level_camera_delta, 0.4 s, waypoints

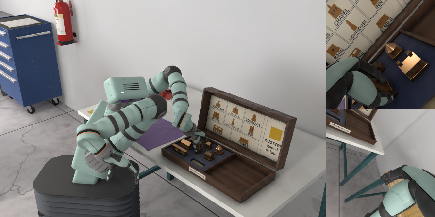R -161 768 1037, 0 100 0, 100 0 -10, 81, tips 13 -10 103, 18 89 104, 3 90 105. L 143 894 1428, -1 100 1, -76 0 -65, 20, tips 13 -23 105, 17 -55 105, 3 -55 105. Base. Camera 953, -1 43 90, 100 3 0

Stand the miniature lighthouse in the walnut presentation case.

R500500500 L500501501500500500485t502483494i500512496m500504498 B500500500
